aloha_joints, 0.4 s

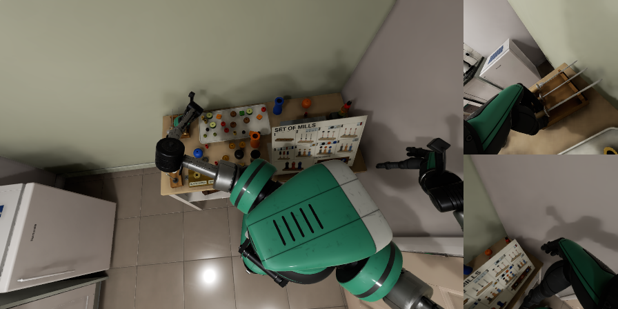R joints 23 133 38 129 130 -65 99, 328 -108 439, 16 52 -84, 87 -47 -13, 96, tips 15 -12 123, 21 106 124, 4 106 125, -13 107 122, -28 104 102. L joints 58 120 -86 98 68 -75 123, 140 729 56, 3 2 -100, 67 -74 0, 3, tips 15 -35 124, 16 -61 125, 7 -43 74, -10 -40 66, -21 -39 60. Torso joints 274. Base. Camera -104 110 1070, 24 28 -93, 59 -80 -9
[1.019, 2.086, -1.495, 1.711, 1.189, -1.302, 2.145, 0.03, 0.015, -0.035, 0.124, 0.016, -0.061, 0.125, 0.007, -0.043, 0.074, -0.010, -0.040, 0.066, -0.021, -0.039, 0.060, 0.408, 2.329, 0.664, 2.254, 2.277, -1.136, 1.726, 1.00, 0.015, -0.012, 0.123, 0.021, 0.106, 0.124, 0.004, 0.106, 0.125, -0.013, 0.107, 0.122, -0.028, 0.104, 0.102, 0.274, 0.000, 0.000, 0.000]

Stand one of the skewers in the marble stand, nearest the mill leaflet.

[1.020, 2.253, -1.495, 1.894, 1.215, -1.323, 2.140, 0.00, 0.016, -0.045, 0.121, 0.017, -0.052, 0.122, 0.007, -0.043, 0.071, -0.010, -0.040, 0.064, -0.021, -0.039, 0.058, 0.409, 2.329, 0.664, 2.254, 2.277, -1.135, 1.726, 1.00, 0.015, -0.012, 0.123, 0.021, 0.106, 0.124, 0.004, 0.106, 0.125, -0.013, 0.107, 0.122, -0.028, 0.104, 0.102, 0.274, 0.000, 0.000, 0.000]
